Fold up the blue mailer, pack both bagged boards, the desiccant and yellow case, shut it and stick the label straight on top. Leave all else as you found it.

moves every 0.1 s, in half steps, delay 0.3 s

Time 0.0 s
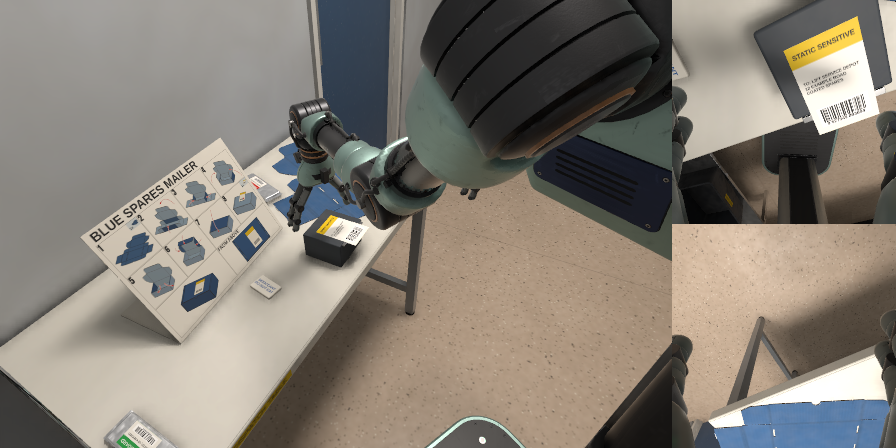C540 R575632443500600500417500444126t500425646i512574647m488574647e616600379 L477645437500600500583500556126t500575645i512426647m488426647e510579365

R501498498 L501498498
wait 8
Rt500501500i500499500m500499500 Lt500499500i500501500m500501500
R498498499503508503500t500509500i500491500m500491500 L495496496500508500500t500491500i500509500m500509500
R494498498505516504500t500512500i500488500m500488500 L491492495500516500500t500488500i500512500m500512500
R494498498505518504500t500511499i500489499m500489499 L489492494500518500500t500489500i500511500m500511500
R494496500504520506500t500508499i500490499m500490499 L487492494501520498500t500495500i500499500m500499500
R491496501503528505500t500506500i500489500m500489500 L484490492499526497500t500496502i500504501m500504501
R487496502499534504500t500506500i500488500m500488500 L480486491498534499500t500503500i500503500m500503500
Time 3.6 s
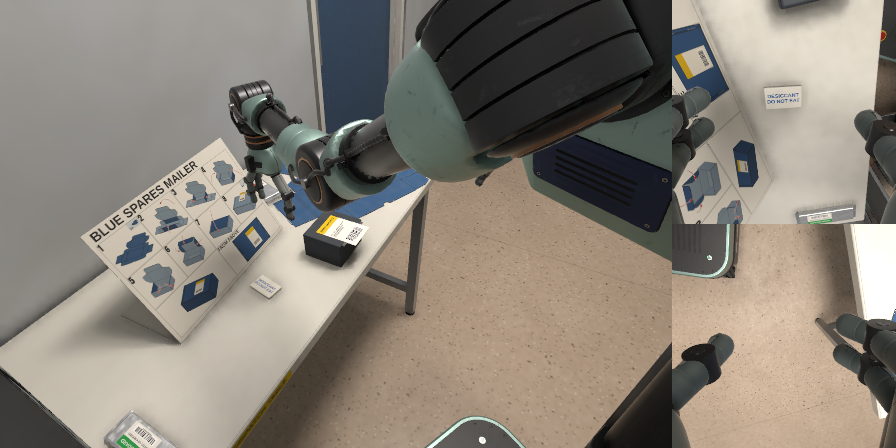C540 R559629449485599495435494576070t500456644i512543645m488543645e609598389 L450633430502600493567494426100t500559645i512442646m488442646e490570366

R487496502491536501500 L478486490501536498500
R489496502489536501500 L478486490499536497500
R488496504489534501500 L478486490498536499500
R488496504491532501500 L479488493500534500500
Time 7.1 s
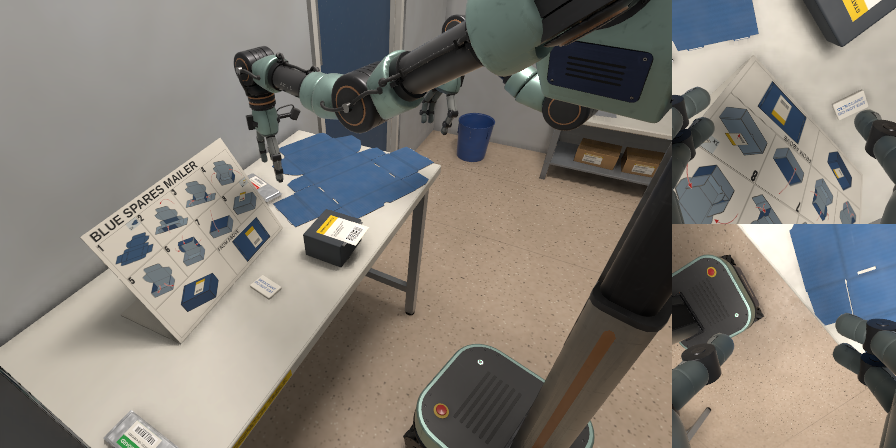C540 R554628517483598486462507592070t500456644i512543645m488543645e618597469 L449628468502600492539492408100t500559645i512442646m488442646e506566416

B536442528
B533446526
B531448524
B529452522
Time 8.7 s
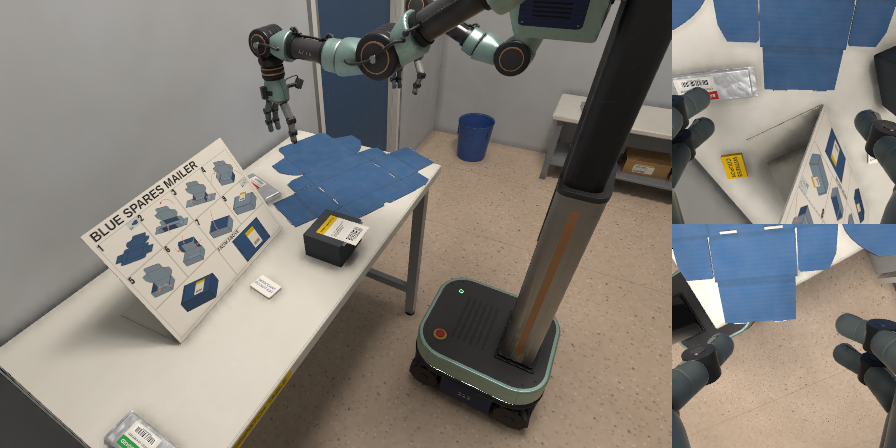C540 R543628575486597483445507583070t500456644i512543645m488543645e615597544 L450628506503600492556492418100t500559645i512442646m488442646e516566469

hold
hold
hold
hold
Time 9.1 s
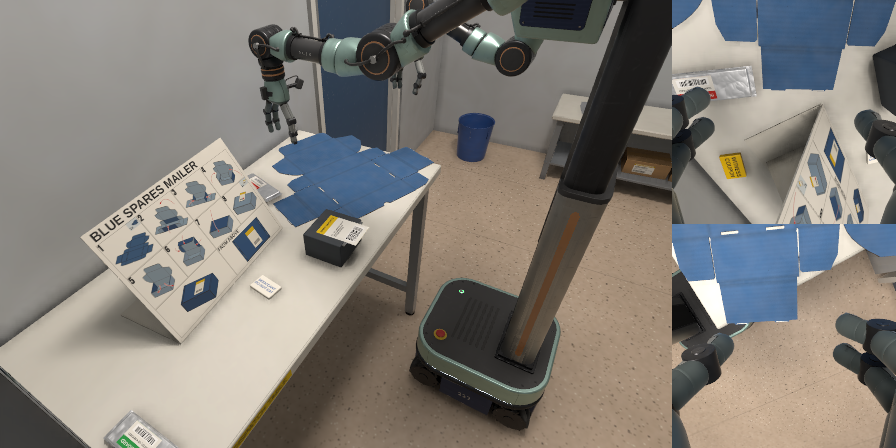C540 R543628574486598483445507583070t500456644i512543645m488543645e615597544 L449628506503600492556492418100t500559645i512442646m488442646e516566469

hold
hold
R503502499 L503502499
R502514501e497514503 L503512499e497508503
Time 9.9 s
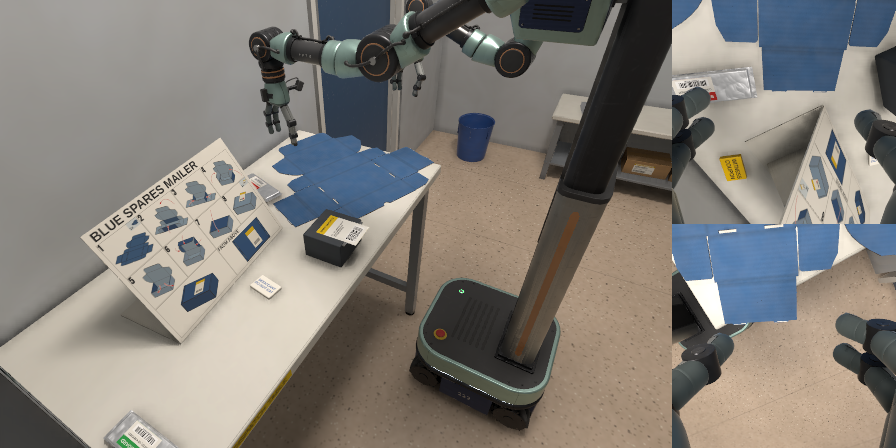C540 R543632575486598483445507583070t500456644i512543645m488543645e615600544 L450632506503600492556492418100t500559645i512442646m488442646e516569469

R503544499e499540502 L503542499e497536503
R503538499e497540503 L503536499e497536501
R503538499e497540503 L503538499e497538501
R502538501e497540503 L503538499e497536501
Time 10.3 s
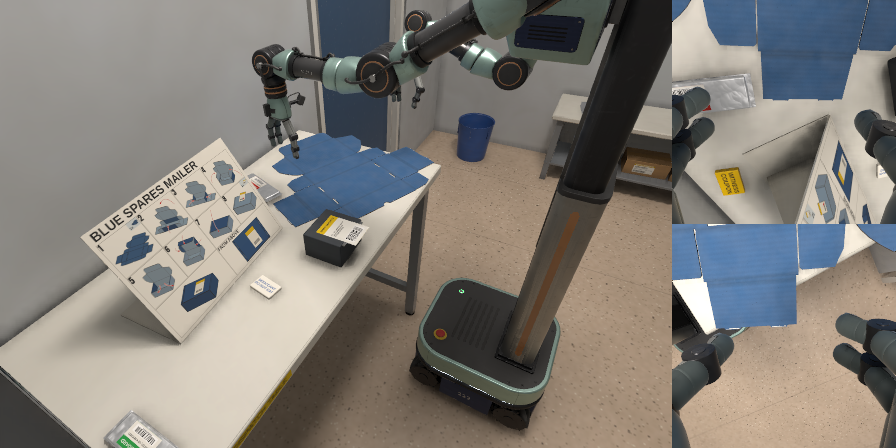C540 R543643574486598483445507583070t500456644i512543645m488543645e615609544 L449643506503600492556492418100t500559645i512442646m488442646e516578469

R500538500e497540503 L503538499e497536501
R501540498e497540501 L503540499e497538501
R503540499e497542501 L503540497e497538501
R503538499e497540501 L503536499e497536501
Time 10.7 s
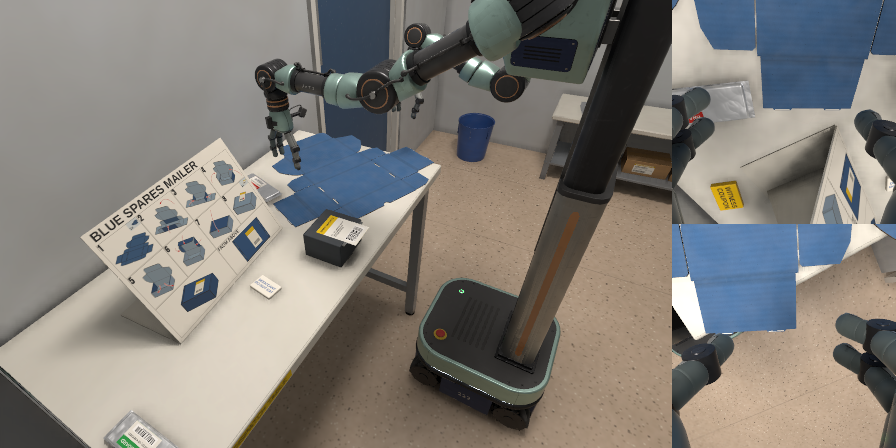C540 R543652575486597483445507583070t500456644i512543645m488543645e615618544 L449652506503600492556492418100t500559645i512442646m488442646e516587469

R503540499e497540501 L504540499e497538501
R503540499e497540501 L504540499e497536501
R502538501e497540503 L503536499e497536501
R502528501e494540504 L503526499e497538501
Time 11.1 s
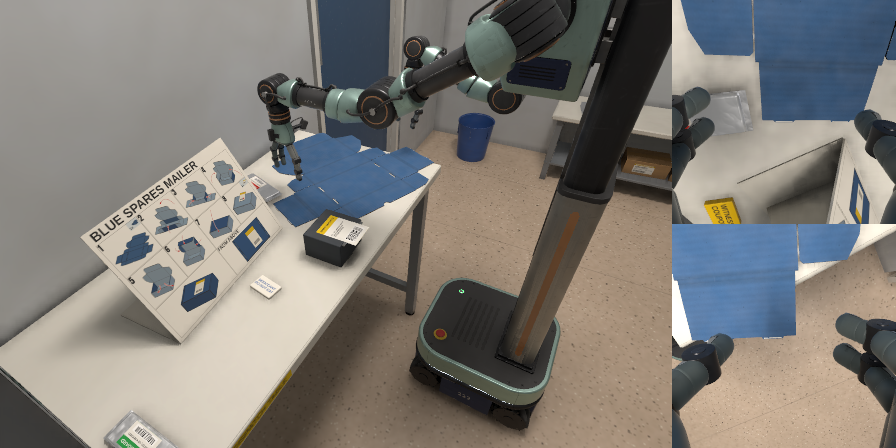C540 R543660574486598483445507583070t500456644i512543645m488543645e615628544 L449660506503600492556492418100t500559645i512442646m488442646e516596469

R501516498e492528504 L503514499e497526501
R501504498
hold
hold
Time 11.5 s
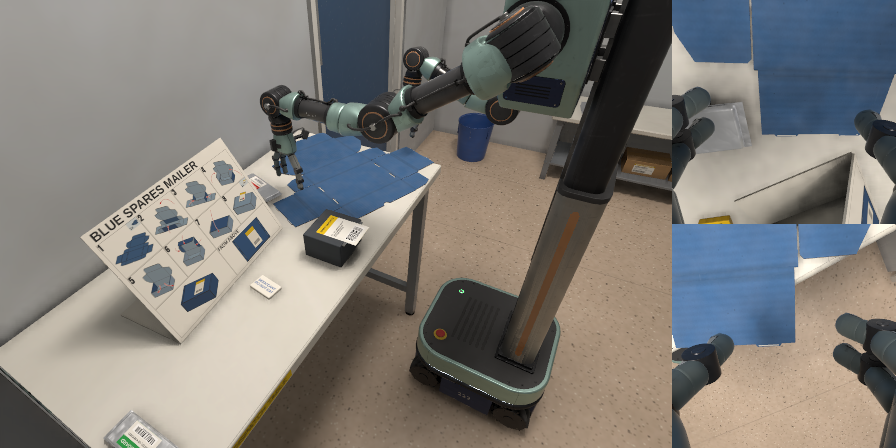C540 R543667575486597483445507583070t500456644i512543645m488543645e615636544 L450666506503600492556492418100t500559645i512442646m488442646e516605469

hold
hold
R503516497499500497500 L513520494506500494500t500506500i500494500m500494500
R503532492497498495500 L523540487515498486500t500508500i500492500m500492500
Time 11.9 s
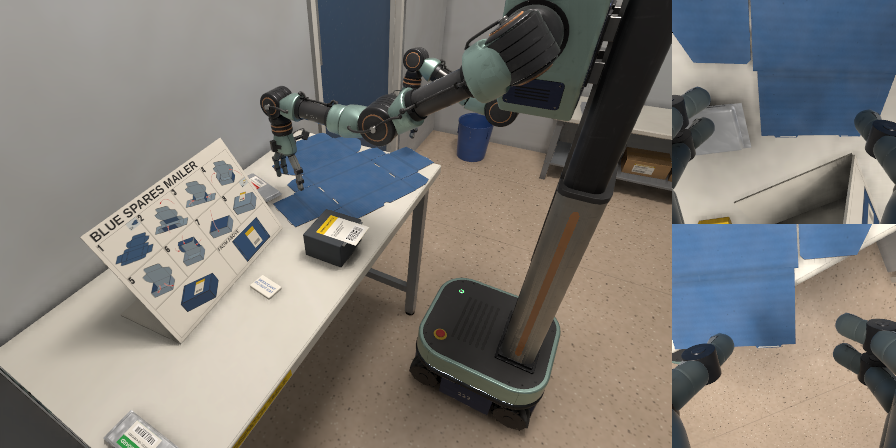C540 R543666574486597483445507583070t500456644i512543645m488543645e615636544 L450666506503600492556492418100t500559645i512442646m488442646e516605469

R503536491 L527550482518498483500
R501534490499498497500 L524546485518498485500
R503536491497498495500 L521540488512498489500
R503536491497500495500 L515532494509498492500
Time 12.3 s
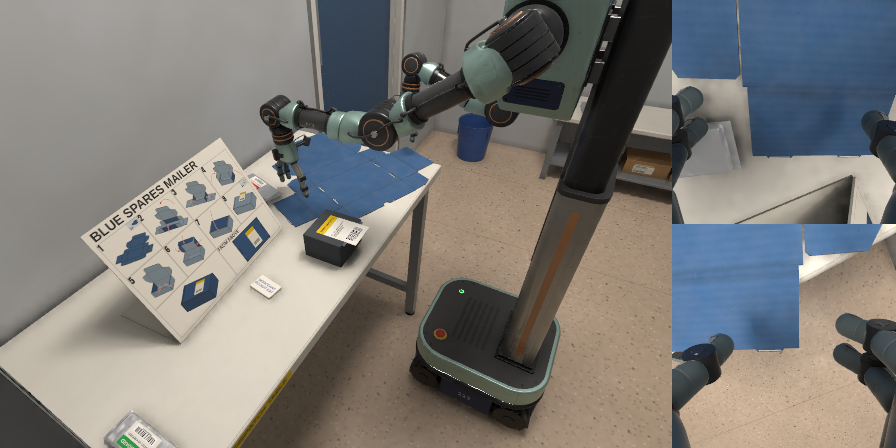C540 R543672573488598481444509583070t500456644i512543645m488543645e615636543 L453674504512599501556494418114t500567645i512435647m488435647e516607465

R503536492497500495500 L509526499
R504536493497498495500 L505520497
R504520495 L505514497
hold
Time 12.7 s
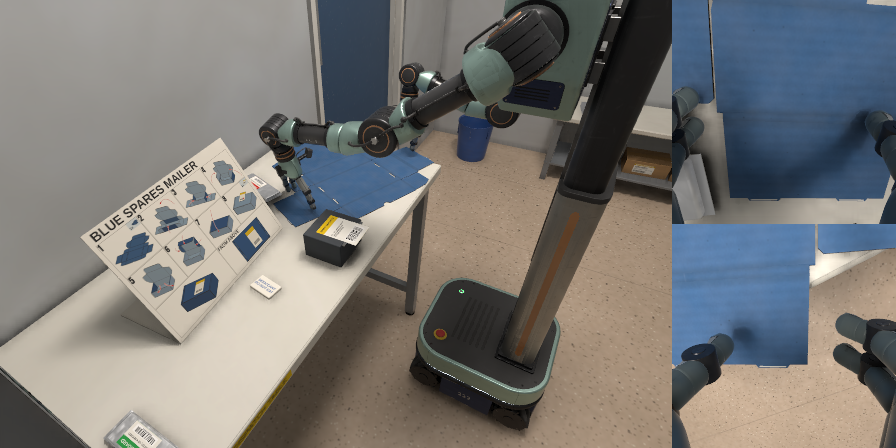C540 R544681571493598479444514582070t500456644i512543645m488543645e615636542 L456681503517598509557497418116t500567645i512434646m488434646e516608462

Lm500500501
R497500501
R500500500 L508510496
R510496497 L518506498
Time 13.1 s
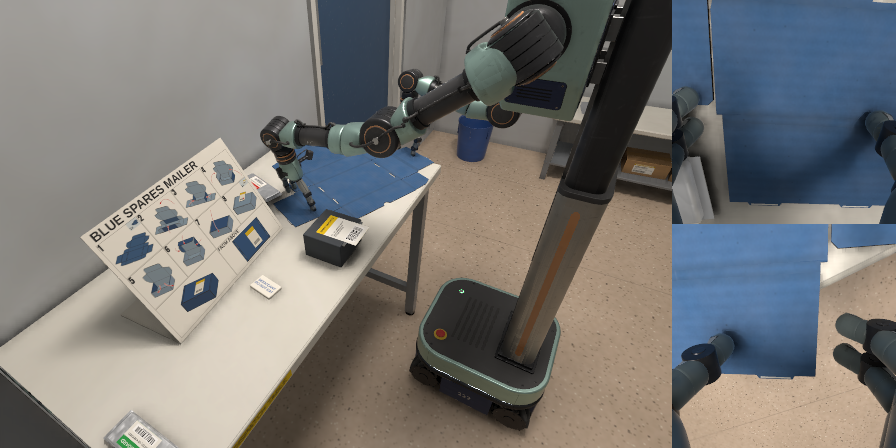C540 R544683571494598479444514581070t500456644i512543645m488543645e615636542 L456682503516598510557499418116t500567645i512434646m488435646e516609462

R518494498 L528502499m500499501
R526496505 L540500507
R532498513 L544498513
R533498515500498500500 L545498515497500497500m500505501
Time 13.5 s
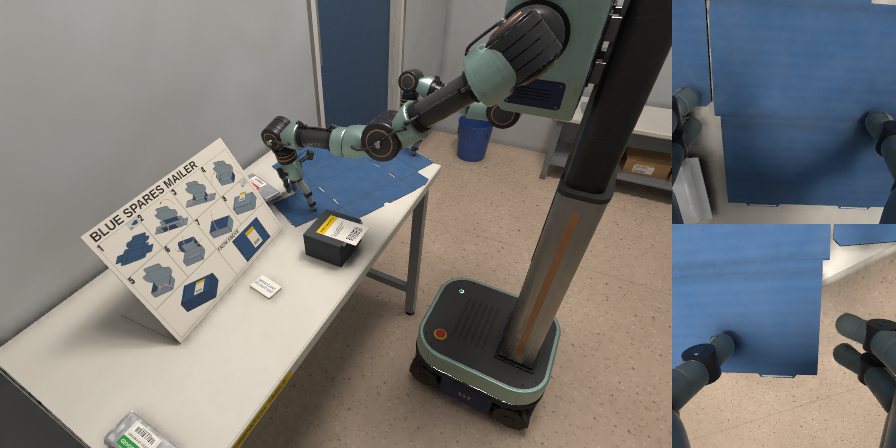C540 R546683570494598479444514581070t500456644i512543645m488543645e616636541 L458682503516598510558499418118t500567645i512434646m488431646e519612461

R532498519 L543500517m500505501
R530500517 L540500518m500505501
R532500517 L540502518499498497500m500505501
R532498517500498500500 L542502519
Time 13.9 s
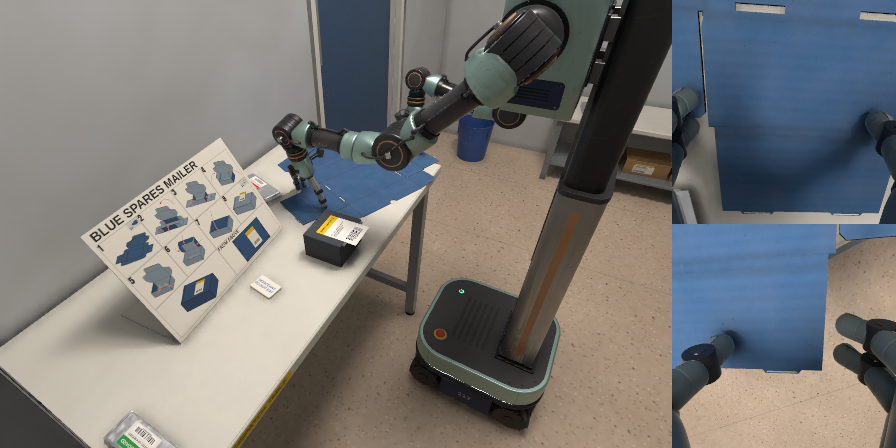C540 R553683574494598479443514581070t500456644i512543645m488543645e623637545 L467681506517598509558498418117t500567645i512434646m488432646e525618461

R530500517 L539502515
R518500510 L527502509
R506498502 Lm500504501
R501498498
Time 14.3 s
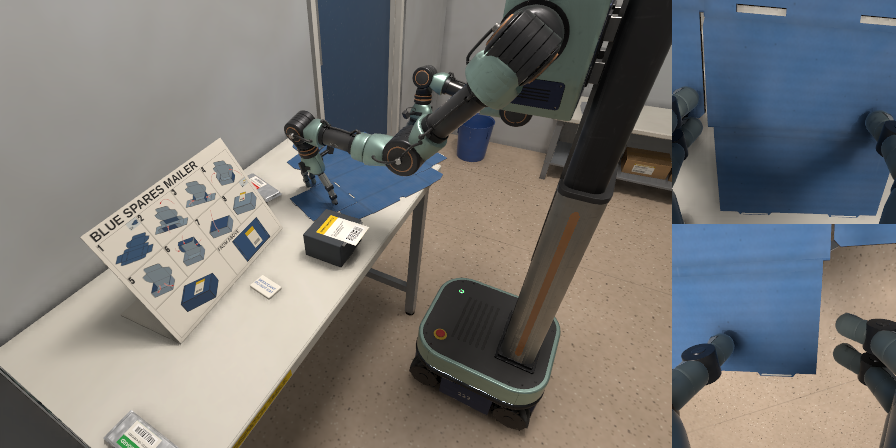C540 R559683577494598479442514580070t500456644i512543645m488543645e630638549 L474681510517598509559498419116t500567645i512434646m488433646e532622462

Lm500504502
L508502496
R509498499500496500500 L519502487497496497500
R518498498503490499500 L535502478497494497500
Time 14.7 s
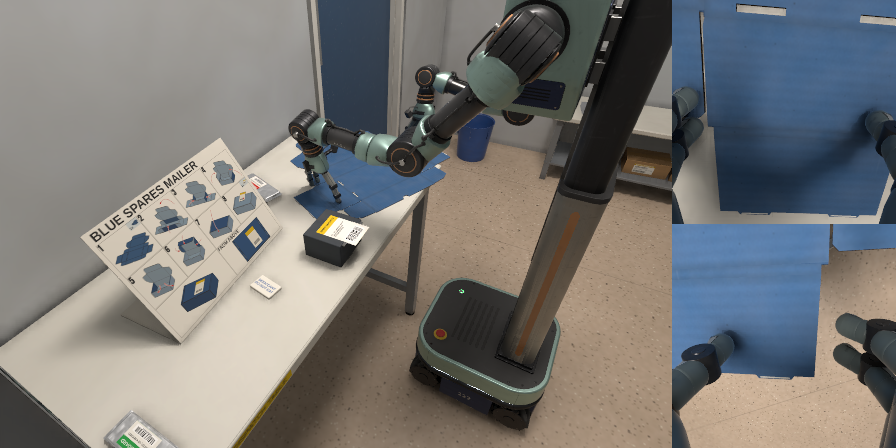C540 R559683578494598479442514580070t500456644i512543645m488543645e630638550 L475681510517598509559498419116t500567645i512434646m488434647e532623462

R520498496503488497500 L542502470498492499500m500506501
R520498496504488495500 L545502467499490497500m500507501
R515498501504486495500 L547502467499488496500
R511498504504484495500 L550502466499486496500
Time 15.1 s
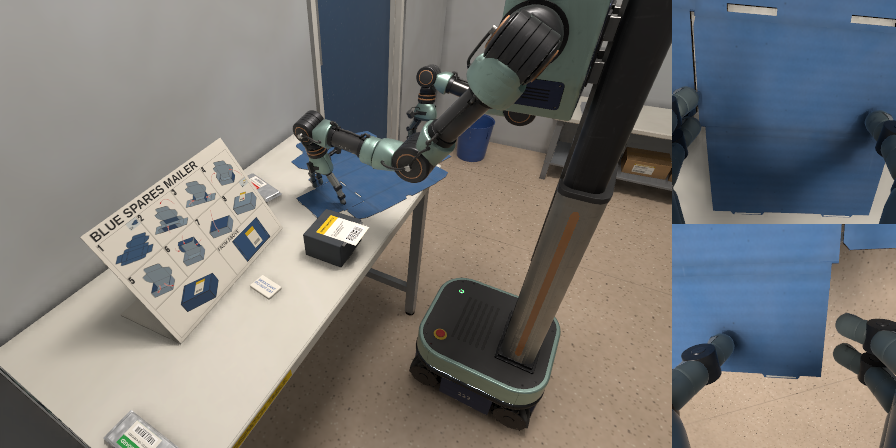C540 R562683578497598480438514577070t500456644i512543645m488543645e632638549 L480681507516598510562498422117t500567645i512434646m488432647e538627458

R509498503503486497500 L552502465499486496500m500505501
R509500503506486496500 L554502466499486496500
R510500501506486496500 L553502467499486496500
R508498501504486495500 L554502466500486494500
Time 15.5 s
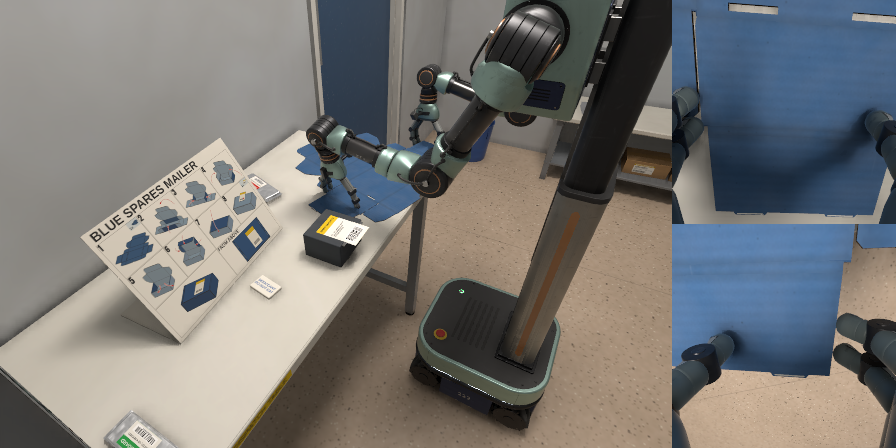C540 R565683578502598482430514570070t500456644i512543645m488543645e631638548 L490681500516598513569498428116t500567645i512434646m488434646e548633451

R508498503504486495500 L556502466500486494500
R508498503505486497500 L553502467499486496500
R509498499506486500500 L552502471499486496500
R509498499506486500500 L549502474499488496500
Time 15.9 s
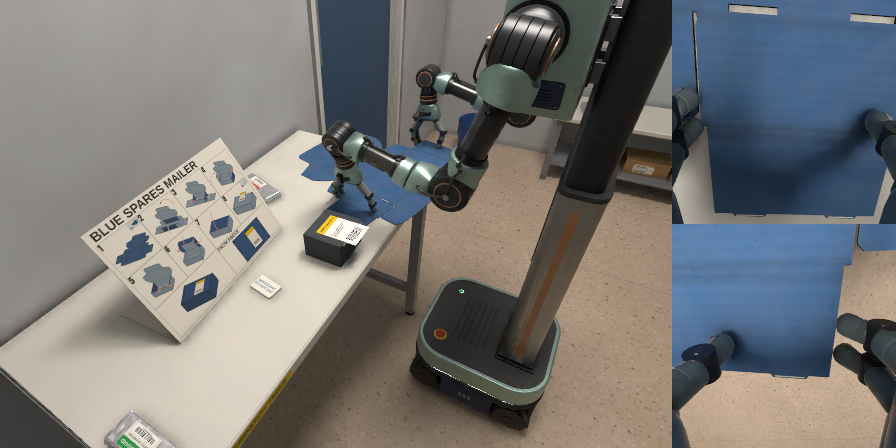C540 R567683579507599486424515563070t500456644i512543645m488543645e630638547 L501681493516597516576498436116t500567645i512434646m488434646e558637443

R507498498507486498500 L544502477501490496500
R504498499507488498500 L539502477501490496500m500506502
R499494502504492499500 L537502479499490496500
R494492504504496501500 L532498481499492496500
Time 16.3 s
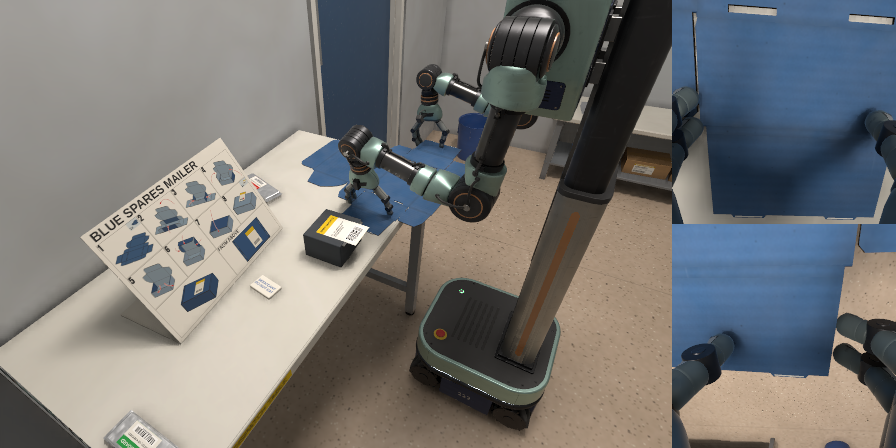C540 R569683579509599492417512555070t500456644i512543645m488543645e630638543 L511681488516597519582498443116t500567645i512434646m488434646e567639435

R490490505 L519484487m500506502
R490490505 L503468492499498497500
R494494504 L497474497m500499500
L498490499m500496499
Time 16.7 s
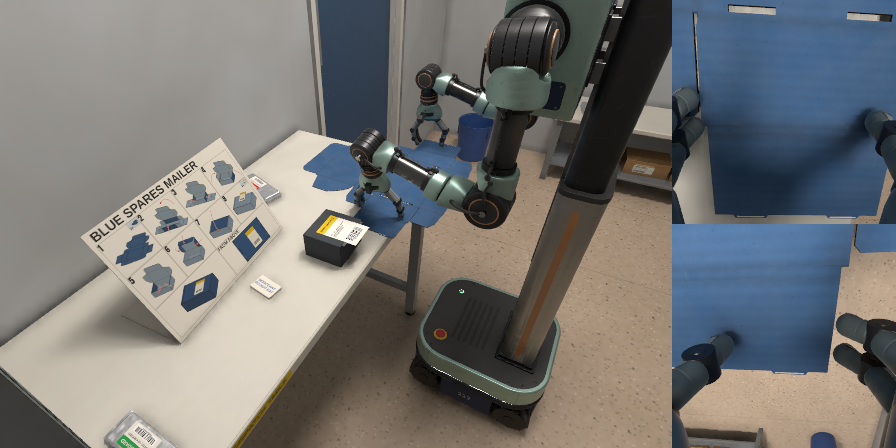C540 R567681580509599495415511552070t500456644i512543645m488543645e628638542 L516680485516597520585497447114t500567645i512434646m488437648e572639430

hold
R503498499 Lm500497499
R497494501499502502500t500503496i500495494m500496494 L504494499t500495500i500505500m500502499
R475482511502508507500t500508492i500489486m500489486 L510470508506502500500t500487500i500512500m500510499
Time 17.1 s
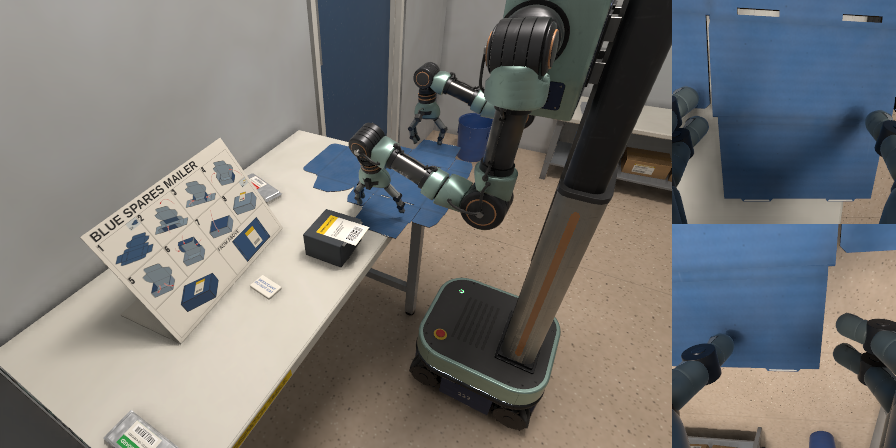C540 R566681581509599495415511552070t500456644i512543645m488543645e627638543 L516677484517597520585496448115t500567646i512434646m488436647e571639430

R453472520503516510500t500510486i500494491m500494491 L517450518515506499500i500512500m500511500
R447480518497526508500t500503494i500497493m500496493 L530468529523510493500t500492500i500512500m500512500
R452494511494532504500t500500497i500499496m500498496 L542500539529512489500t500495500i500512500m500512500
R459502507494534504500i500498497m500498497 L548514544534512488500t500496500i500512500m500512500
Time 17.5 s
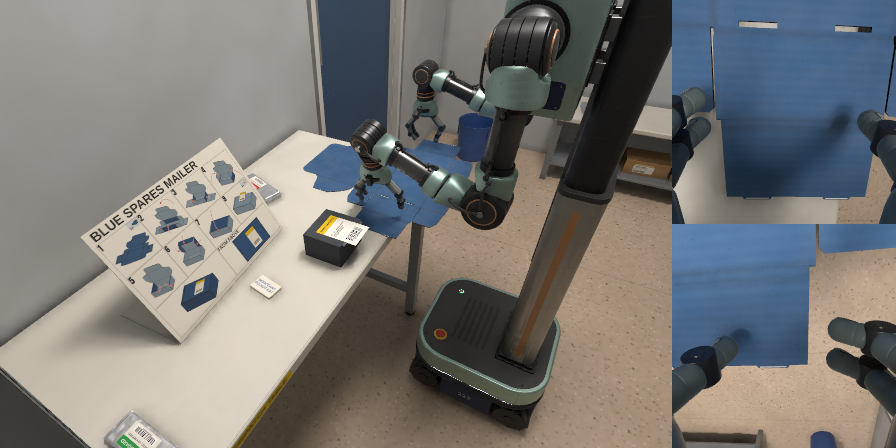C540 R561678583505600495418507557052t500464636i512533634m488534634e624637545 L518671486517595525584499446096t500557646i512444646m488443647e571638430

R461502504495534509500t500501498 L552514545535510489500t500494500i500505500m500505500
R465502503495534509500t500502499i500499499m500499499 L552510541537506491500t500492500i500505500m500505500
R465502505495534509500t500504500i500497499m500498499 L550508540537502491500t500491500m500504500
R465504503495534509500t500501498i500501500m500501500 L546506539537500489500t500501500i500503500m500503500
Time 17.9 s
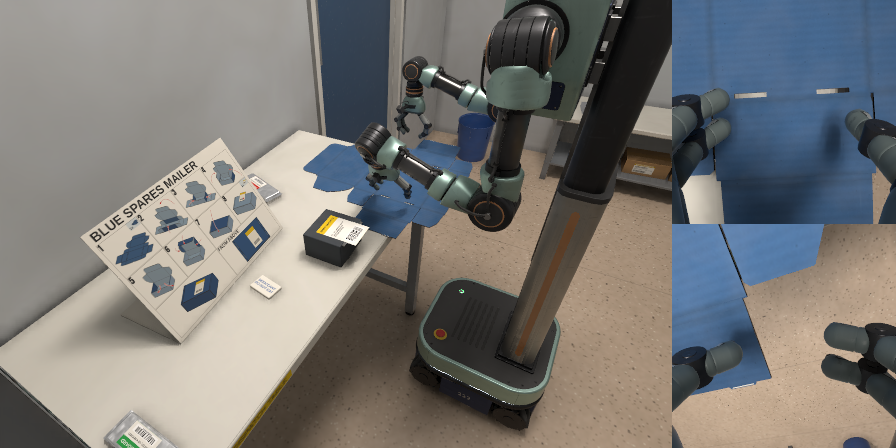C540 R550678585498599490437506578050t500465632i512532631m488532631e618636550 L529672498529583547579507439076t500550646i512457646m488456647e577638428

R465504503493534508500i500501501 L543502536537496489500t500492499i500510499m500510499
R468502502491534508500t500500498 L538498532535490491500t500496500i500501500m500501500
R468500502491534508500 L537496529535488491500t500491500i500505500m500506500
R470500502492534506500 L532496524533484490500t500500501i500496500m500497500
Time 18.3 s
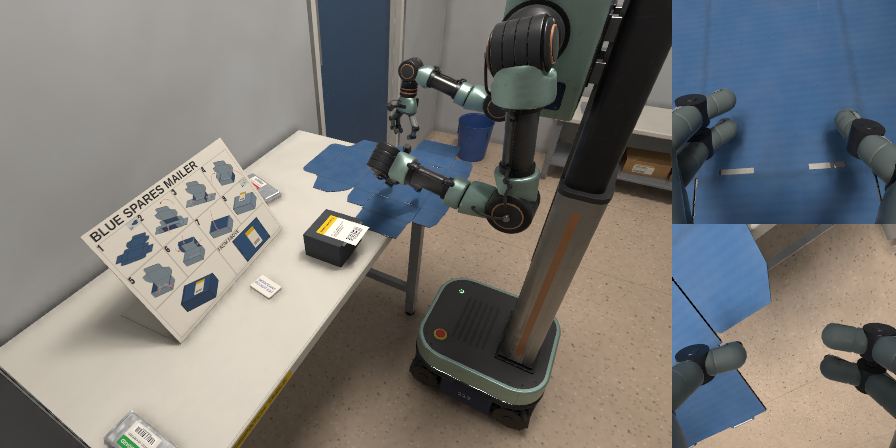C540 R542679586489599487459508591048t500467630i512532631m488532630e615634552 L539673506534565568581517444062t500542645i512464646m488463646e585637424

R470502502492534506500 L525496519531480489500t500502500i500497500m500497500
R470500502489534507500 L519496513529478491500
R470498502489534507500 L514496509527476490500
R472500503488532504500 L509498503523472489500
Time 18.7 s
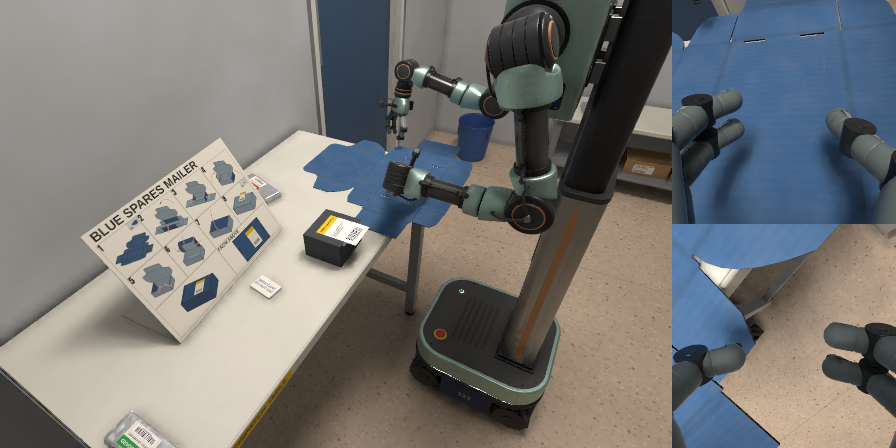C540 R535679587482597484481512597048t500467630i512532631m488532630e612633554 L544672511529547584588522457061t500540646i512462646m488462646e594634421

R472500503488532504500 L506502496520468490500
R471498505488532504500 L501506490516468491500
R472498503488534504500 L499512485515466488500
R473500504486534504500 L497516478510466489500
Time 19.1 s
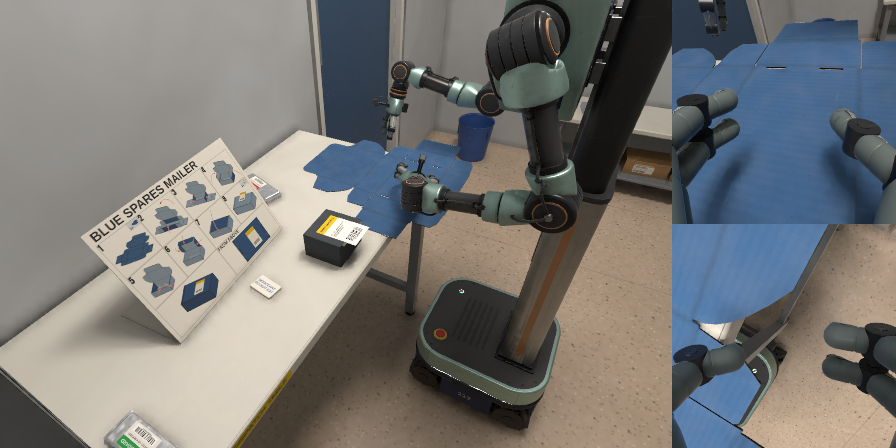C540 R528679588474595481505521598048t500467630i512532631m488532630e610632557 L546671513513529595596520480064t500542646i512461646m488460646e603631417

R473502504485532506500 L497520472506466487500
R473506504486532504500 L496524467502466488500
R475508504487530502500 L497528465499466489500
R485504501491518501500 L499518477500478494500
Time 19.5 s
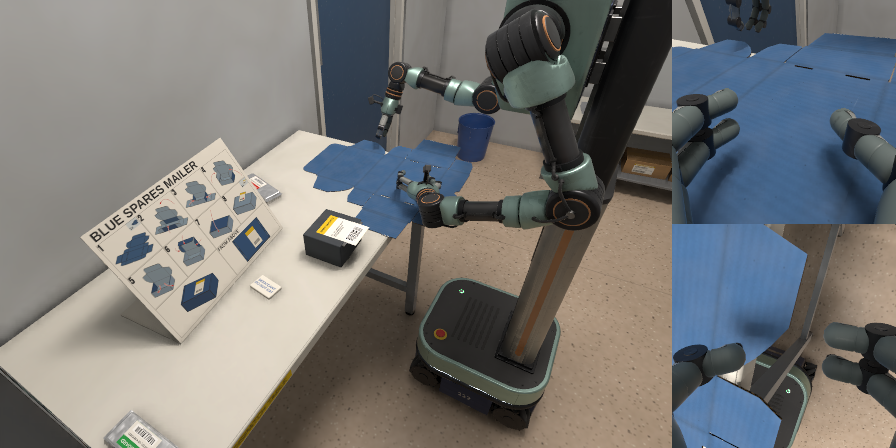C540 R521680589465591478531533589048t500467630i512532631m488532630e608631559 L544676507488521597599510510064t500542646i512461646m488460646e610626414

hold
L503500499
hold
R501502498
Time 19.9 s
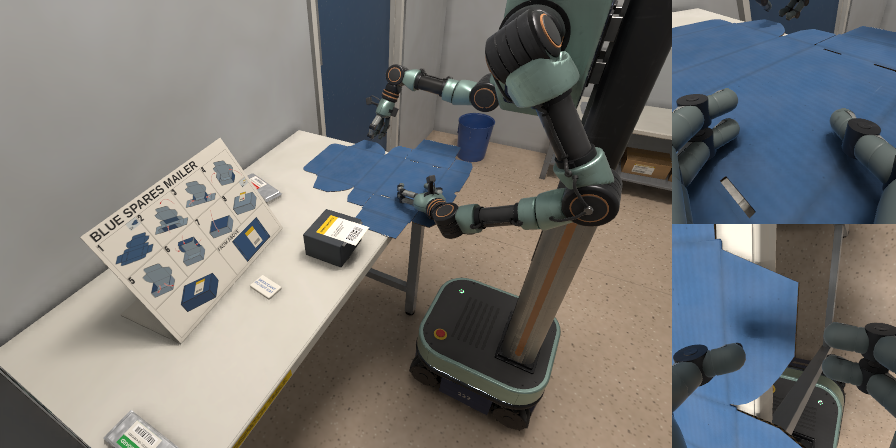C540 R518681589463590477541538583048t500467630i512532631m488532630e606630560 L543679503476522594597506523064t500542646i512461646m488460646e615623413

R497522490 L502506501
R491538482 L502514501
R486532472 L501518498
R481514464 L501518498
R481500464 L503516497499500497500
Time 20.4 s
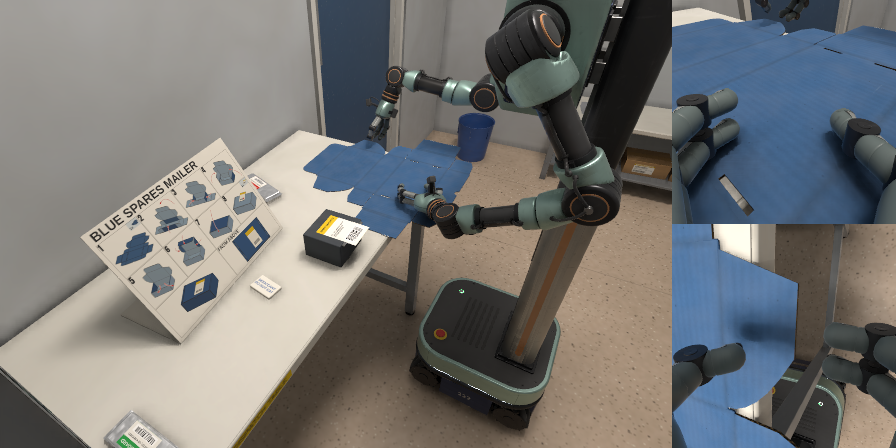C540 R517686588463590477540538583048t500467630i512532631m488532630e605630558 L544681504476523594597507523064t500542646i512461646m488460646e614624414

R483490469
R489478483 L501516498m500499501
R496468492
R499464497i500499499
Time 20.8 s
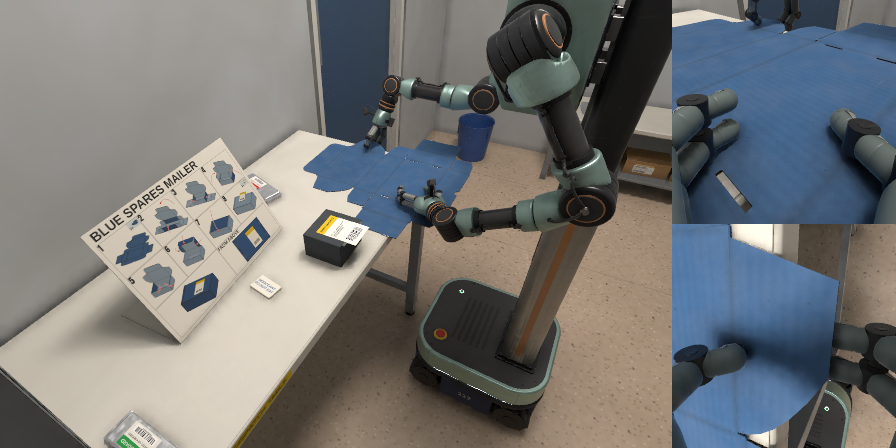C540 R513687581462590477540538583048t500467629i512532631m488532630e603630553 L544681504476521595597508523064t500542646i512461646m488460646e613624414

R500464500499498502500i500499499
R502468501501492504500
R504472499500482506500 Lm500498501
R508478496499474510500
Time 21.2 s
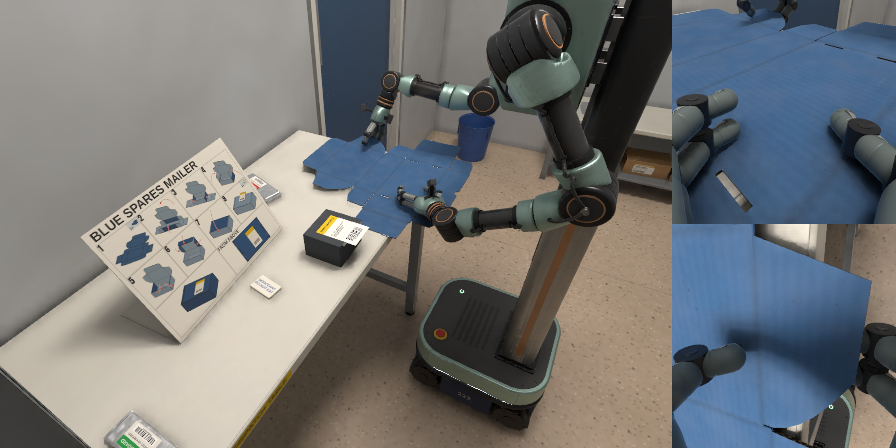C540 R512680580462590477540538583048t500467630i512533631m488532630e603630552 L544681504476521595597509523064t500542646i512461646m488461646e613624414

R510480497499468515500
R515478494502468511500
R517470493508468507500i500498499m500499500
R516466491513468506500
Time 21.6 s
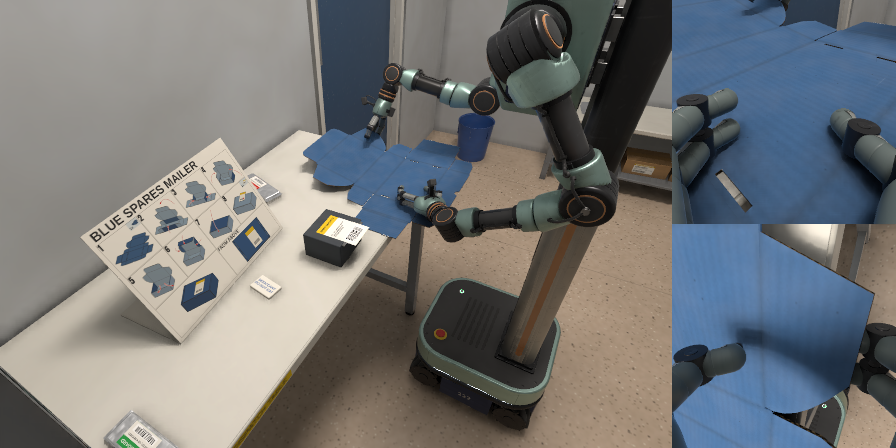C540 R514675579460586470521541589048t500467630i512533631m488532631e605630555 L544681504476521595597509523064t500542646i512461646m488461646e613624414

R515466492513468504500
R516466491511468504500i500497499 Lm500497502
R518466491511466506500
R520468490512466508500
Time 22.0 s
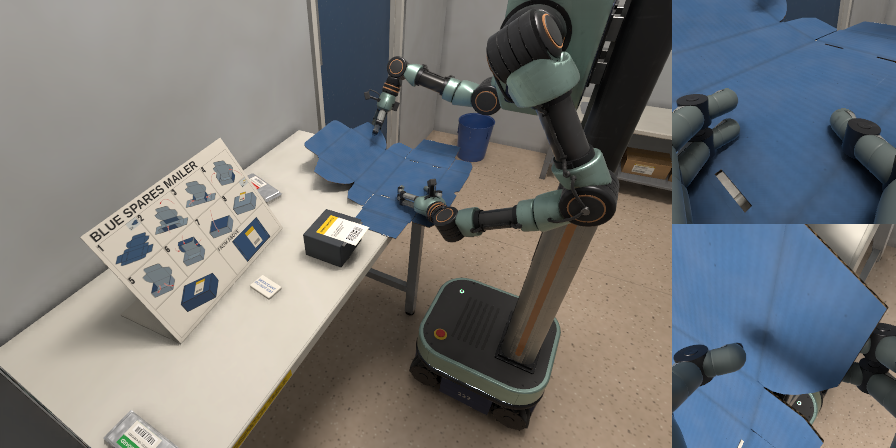C540 R518668577463587467497534594048t500467630i512533631m488532631e606631555 L544681504476521595597509523064t500542646i512461646m488460646e613624414

R523468489512468508500
R525466487512468508500i500497499
R525468487512470508500m500499499
R525470487513470506500i500496499 Lm500498500
